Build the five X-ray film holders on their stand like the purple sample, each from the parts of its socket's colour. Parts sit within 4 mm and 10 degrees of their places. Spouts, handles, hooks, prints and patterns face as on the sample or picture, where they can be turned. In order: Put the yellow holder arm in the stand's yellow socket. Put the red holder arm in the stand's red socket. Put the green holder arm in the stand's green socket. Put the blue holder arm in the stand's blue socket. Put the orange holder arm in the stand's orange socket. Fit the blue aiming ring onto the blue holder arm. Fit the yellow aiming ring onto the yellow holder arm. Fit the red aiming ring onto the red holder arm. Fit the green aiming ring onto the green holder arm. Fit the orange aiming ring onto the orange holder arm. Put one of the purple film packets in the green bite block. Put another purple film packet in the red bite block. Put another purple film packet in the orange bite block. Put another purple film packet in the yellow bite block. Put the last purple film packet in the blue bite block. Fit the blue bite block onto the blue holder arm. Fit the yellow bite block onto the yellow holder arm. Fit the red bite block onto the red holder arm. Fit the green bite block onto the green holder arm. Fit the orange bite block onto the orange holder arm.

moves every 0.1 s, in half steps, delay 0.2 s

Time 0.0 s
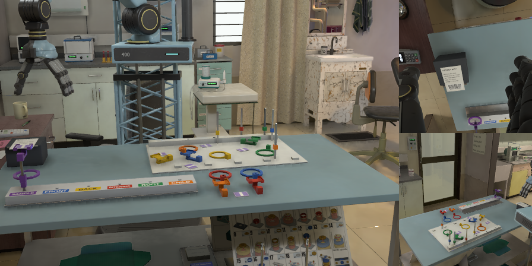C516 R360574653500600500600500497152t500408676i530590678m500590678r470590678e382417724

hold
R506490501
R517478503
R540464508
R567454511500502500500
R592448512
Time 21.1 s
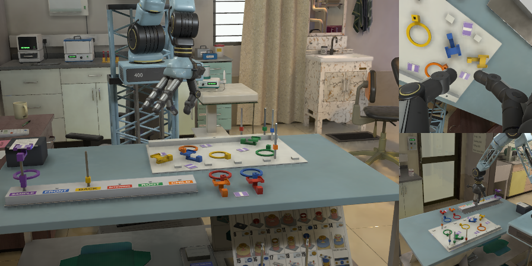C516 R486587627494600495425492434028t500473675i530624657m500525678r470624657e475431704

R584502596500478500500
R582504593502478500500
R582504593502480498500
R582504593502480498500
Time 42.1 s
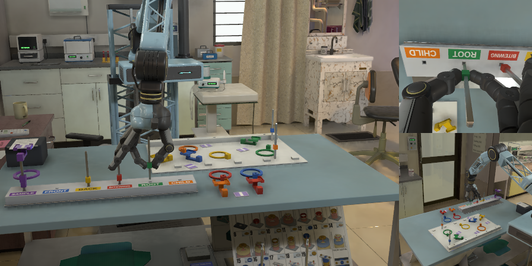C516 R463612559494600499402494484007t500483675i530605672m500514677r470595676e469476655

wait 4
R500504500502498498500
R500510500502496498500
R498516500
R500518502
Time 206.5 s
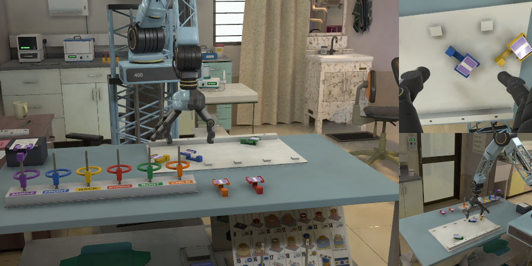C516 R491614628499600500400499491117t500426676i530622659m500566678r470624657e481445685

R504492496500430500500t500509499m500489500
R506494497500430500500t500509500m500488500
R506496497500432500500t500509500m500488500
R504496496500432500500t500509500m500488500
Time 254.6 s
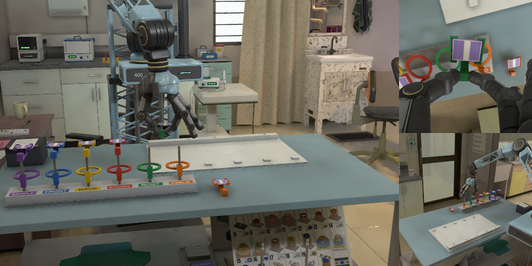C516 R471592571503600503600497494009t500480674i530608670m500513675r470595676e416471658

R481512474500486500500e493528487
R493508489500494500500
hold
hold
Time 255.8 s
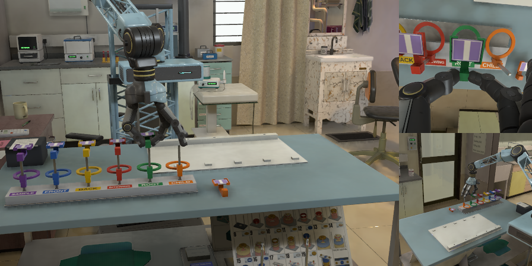C516 R464596560502600503598498519009t500480674i530608670m500513675r470595676e413483652

R500526500
R500528500
R500526500
R500520502
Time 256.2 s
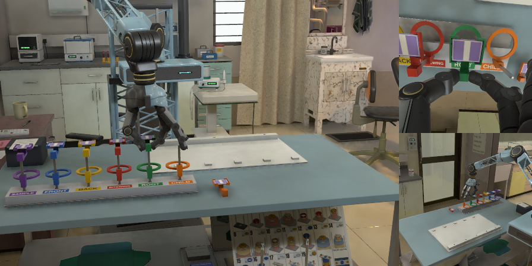C516 R464599560502600503598498520009t500480674i530608670m500513674r470595676e413484651

hold
R500514500
R500510500
R500506502
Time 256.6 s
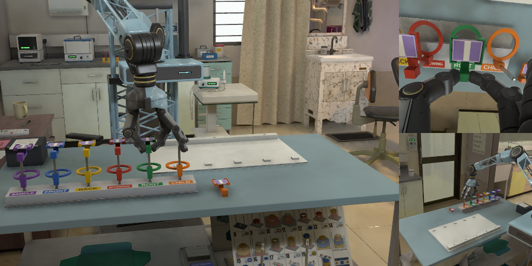C516 R464600560502600503598498520009t500480674i530608670m500513674r470595676e414484651

R500504502
hold
hold
R500502500t500510497m500486495
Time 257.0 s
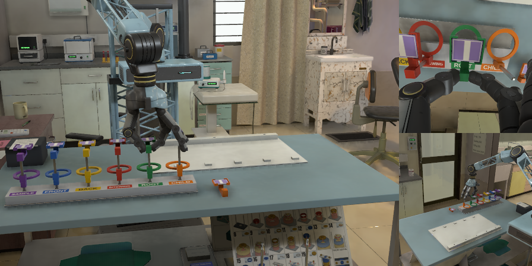C516 R464600560502600503598498520009t500480674i530608670m500513674r470595676e414484651

R500498500t500501500m500499500
Rt500499500m500501500
hold
Rt500499499m500500499
R500498500
R500490500t500499500m500501500
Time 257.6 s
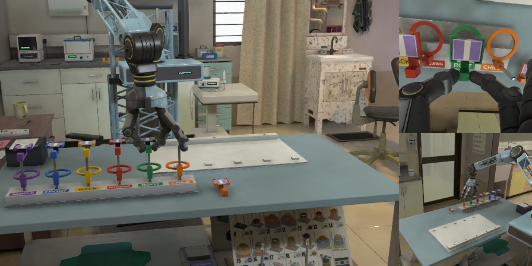C516 R464600560502600503598498520014t500478674i530608670m500515675r470595676e414484651

R500480500t500499500
R506468499
R516460498i500501499m500501500r500502499
R551466491t500498501i500508494m500505502r500515492e525500495
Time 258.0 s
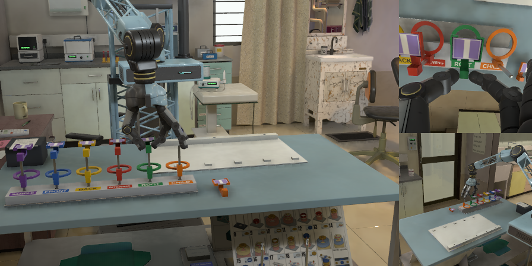C516 R464597560502600503598498520015t500477674i530608670m500516675r470595676e414483652

R584480485498500500500i500509493m500507502r500517491e548512483
R609502482498502500500t500498501i500511491m500507502r500516490
R619518481496502500500t500498501i500510492m500505502r500515489
R619532479t500498501i500508493r500513490
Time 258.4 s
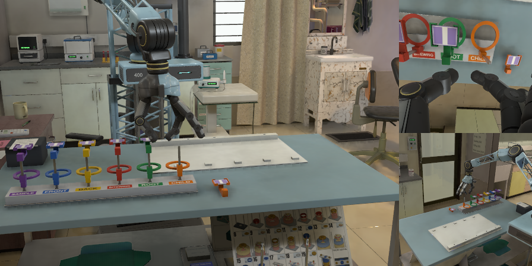C516 R476591557502600502598498520022t500476675i530615665m500521676r470609669e419482651

R615544478496500500500r500510492
R609558480i500502498
R600568483e573572476
R580578486r500501499
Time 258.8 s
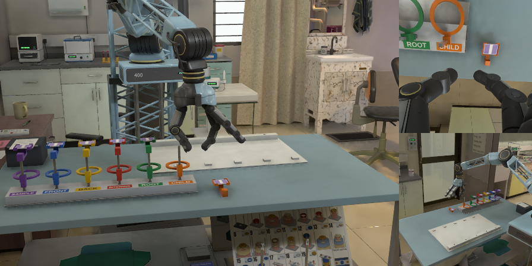C516 R503600552502600501598498519027t500474676i530624658m500524678r470623658e441494644

R560584488
R533572493
R514552498
R502526498
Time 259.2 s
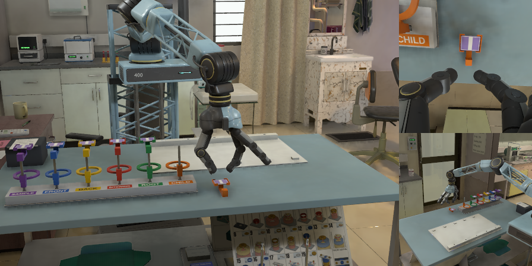C516 R516614550502600501598498519027t500474676i530624657m500524678r470624657e452506640

hold
hold
hold
R498516500500502498500
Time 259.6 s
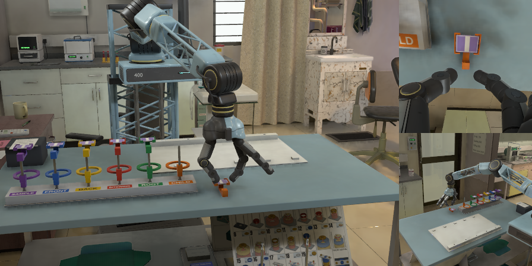C516 R517619550502600500598498519027t500474676i530624657m500524678r470624657e454511639

R500532502
R500544502
R500542502
R500532500
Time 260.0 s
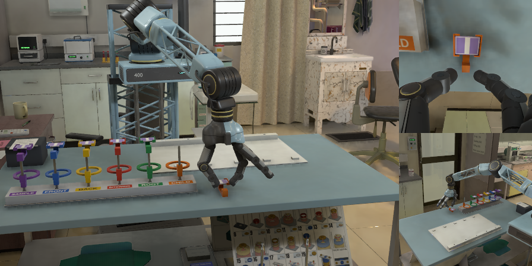C516 R517624550503600500598497518027t500474676i530624657m500524678r470624657e454513639

R500522500
R502512500
hold
hold
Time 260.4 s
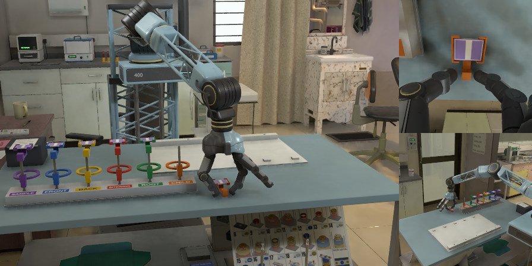C516 R517630550503600500598497518027t500474675i530624657m500524678r470624657e455517638

R502506502t500501501m500498500
Rt500504500m500495500
R504506502t500508500m500495500
Rt500505500m500495500
Rt500504500m500495500
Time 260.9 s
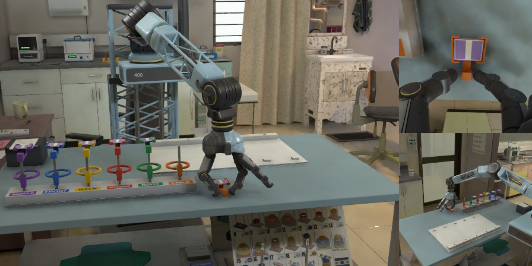C516 R517629550502600500598498518025t500475676i530624657m500523678r470624657e455517638

Rt500504500m500495500
R502498502t500504500m500496500
R502486504t500501500m500499500
R500468502500500498500t500507497i500497502m500487494r500498502
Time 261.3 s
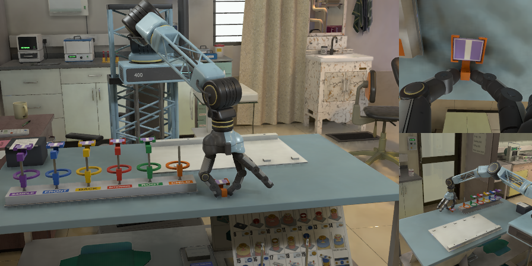C516 R517630550502600500598498518014t500480676i530624657m500517678r470624657e455517638

R494450503t500514494i500493506m500475488r500493506
R483428506t500517492i500492506m500471485e471452507
R473410511t500517492i500492506r500492506
R454400517t500518492i500492506m500472486r500492506
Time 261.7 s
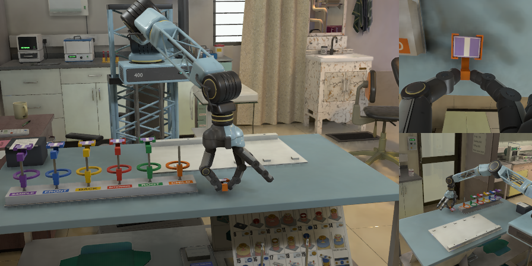C516 R517624551503600500598497518011t500481675i530622659m500515677r470622659e454512639

R437400525i500492505m500471485r500492506
R422410530t500518492i500492505m500470485r500492505
R412422535504502500500i500492505r500492505
R408442536506504501500i500492505r500492505e422440532
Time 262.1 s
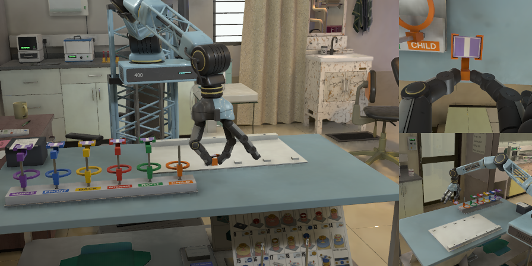C516 R507602555503600499598497518009t500482675i530611667m500515677r470612667e439491645

R412460535i500493504r500492505
R431488525i500492504r500492504
R456506517i500493504r500495502
R481512508
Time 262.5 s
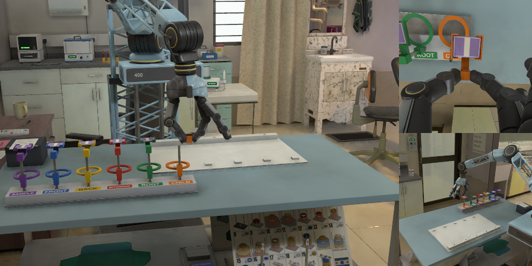C516 R490592561503600501599497516009t500482675i530603672m500515677r470603672e427481650

Ri500496502r500496501
hold
hold
R500502496518500500500
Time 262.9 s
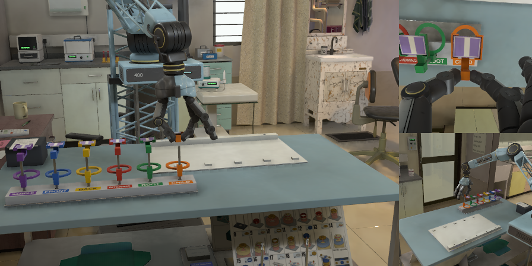C516 R484593564503600502599496516009t500482675i530595676m500515677r470596675e423480652

R503506494532500499500
R503514492526500501500
R502514498512500501500
R500508504
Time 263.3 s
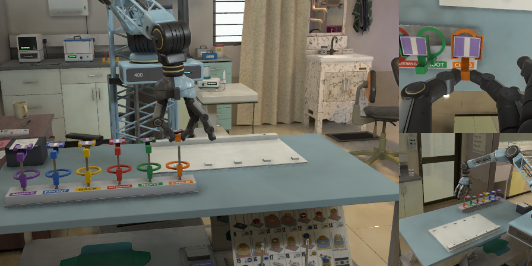C516 R485593563504599513599494516009t500482675i530594676m500515677r470594676e426486648

R498510502
R498508498
R500502500
hold
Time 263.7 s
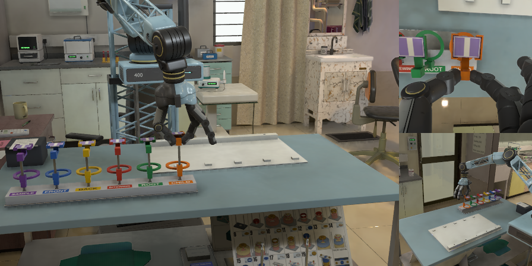C516 R485596563503598518599494516009t500482675i530594676m500515677r470594676e428491646

hold
R500500500
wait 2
R500504500
R500508500
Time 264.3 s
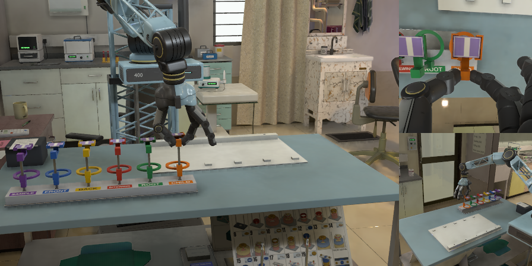C516 R485596563503598518599494516009t500482675i530594676m500514677r470594676e428491646

R500514500
R500524500
R500526500
R500526502
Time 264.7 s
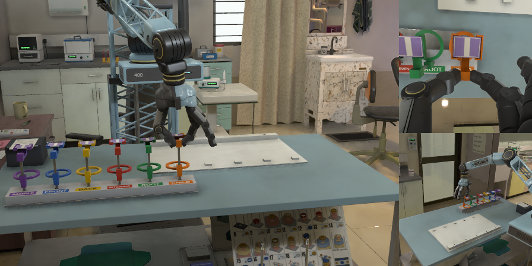C516 R485597563503598518599494516009t500482675i530594676m500515677r470594676e428491645

R500524502
Rt500519492m500469485
R500510502
R500502502
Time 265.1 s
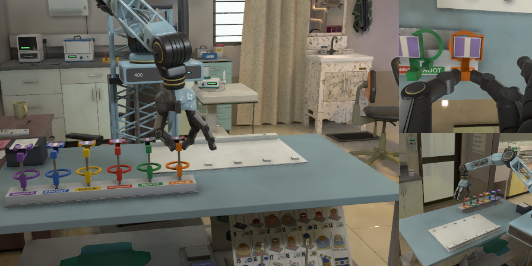C516 R485600563503598518599494515009t500482674i530594676m500515677r470594676e428493645

R500500502
R500498502
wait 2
R500498502t500509497m500484494
R500496502t500501500m500499500
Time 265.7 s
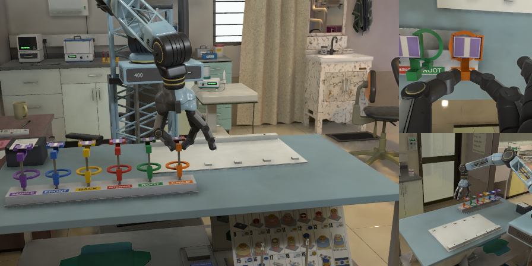C516 R485599563503598518599494516009t500482675i530594676m500515677r470594676e428492645

Rt500499500m500501500
hold
Rt500499499m500500499
R500496500i500502499m500501499r500502499
R500490500t500495499i500504498m500505499r500504498
R500478500t500492500i500515492m500508500r500514493e494494503
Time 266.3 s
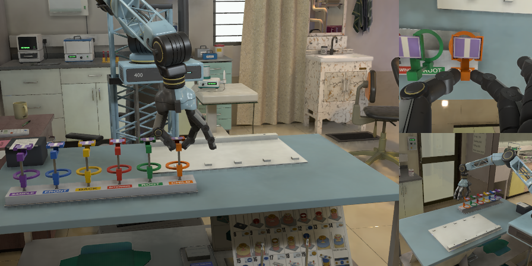C516 R485599563503598518599494516014t500480675i530594676m500517678r470594676e428492645

R494462499t500493501i500520488r500522488
R482448496t500497501i500520488m500504501r500520488
R458430493i500516489r500515490
R435418489i500510492r500509492
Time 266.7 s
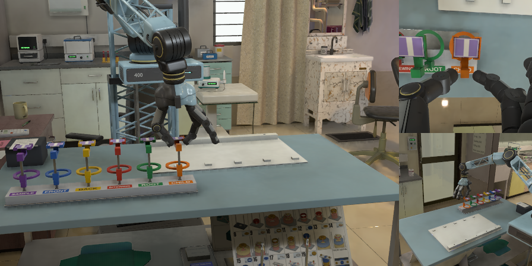C516 R484593563503598518599494516028t500473675i530610668m500524678r470611667e427489647

R411412486i500506495r500506495
R403414485r500504497
R401422483e458480520
R407436484e462488516
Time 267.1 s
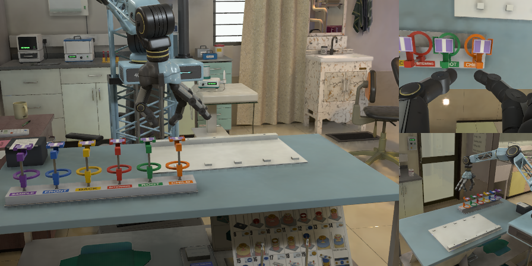C516 R472579561503598517599494516028t500473675i530623659m500525678r470622659e421483650

R425464488e471498509
R451488493r500502498
R478502496r500502498
R492502497
